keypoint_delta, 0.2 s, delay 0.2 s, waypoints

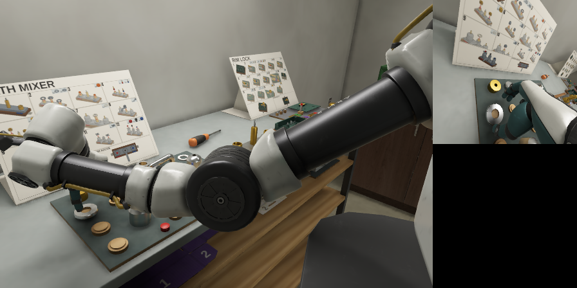R -288 374 565, 0 100 -1, -10 1 100, 60, tips 15 9 125, 23 85 126, 6 84 125, -10 40 66, -22 39 59. Base. Camera 434, 1 39 92, 100 -2 0

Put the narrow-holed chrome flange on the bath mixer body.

R498527498500501497501500506t500500500i500500500m500501500r500500500l501500498 B500500500
